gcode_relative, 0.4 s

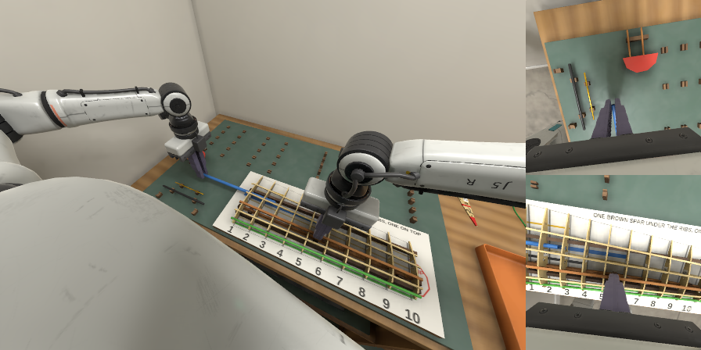R 365 29 74, 0 1 -100, 15 -99 -1, 0. L 352 447 53, 0 2 -100, 99 16 0, 9. Base. Head 34 49. Camera 134 44 503, 55 37 -75, 56 -83 0

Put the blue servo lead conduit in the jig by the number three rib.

T2 G91 G1 X0.6 Y-9.8 Z-0.5 A0.0 B0.0 C0.0 S5.2
